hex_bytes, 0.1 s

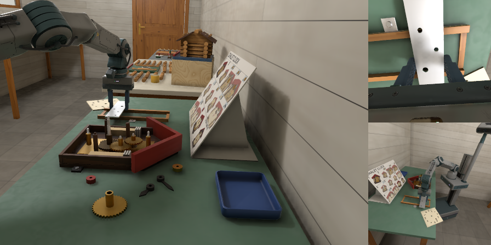R -241 328 1042, -1 100 1, -100 -1 1, 50. Base. Camera 1186, 2 35 94, 100 -5 0

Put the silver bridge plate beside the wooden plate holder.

7FE7FC8437F780C81CA3F800800800
